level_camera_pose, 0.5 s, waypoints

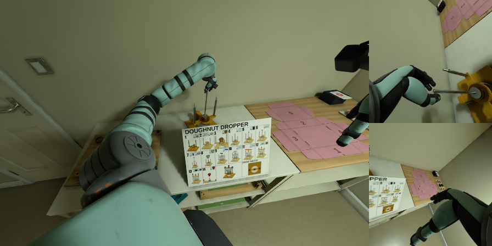R 298 174 159, 0 100 0, 79 0 61, 81, tips 13 -10 103, 18 89 104, 3 90 105. L 115 348 629, -23 94 23, -69 1 -72, 18, tips 12 -24 104, 18 -55 105, 3 -54 105. Base. Head 52 41. Camera 656, -3 69 73, 100 4 0
R575543290500600500579500561081t500500500i500500500m500500500 L529587407477594523431501428018t500500500i500500500m500500500 B500500500 E500500

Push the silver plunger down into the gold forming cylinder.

L529582407497600503431500428018t500501500i500499500
